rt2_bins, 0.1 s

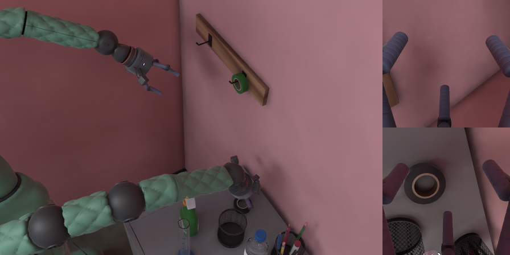R 812 -195 893, 39 12 -91, 87 26 41, 91. L 676 161 1191, 69 -30 -66, -72 -36 -59, 95. Camera 337 -768 2156, 26 57 -78, 91 -42 -1

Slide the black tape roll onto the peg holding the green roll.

0 127 129 125 128 127 134 27 128 128 128 128 128 128 17
